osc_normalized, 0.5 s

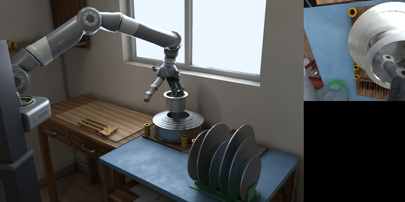R 439 -531 218, -17 13 -98, 80 -56 -21, 136, tips 0 -112 163, 30 107 169, 0 47 177, -30 104 169. Base. Camera -953 -818 721, 91 23 -34, 23 -97 -4

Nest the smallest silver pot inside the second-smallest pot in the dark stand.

[-0.040, -0.066, -0.074, -0.001, 0.009, -0.034, -0.58, 0.000, 0.000, 0.000, 0.000, 0.000, 0.000, 0.000, 0.000, 0.000, 0.000, 0.000, 0.000, 0.000, 0.000, 0.000]
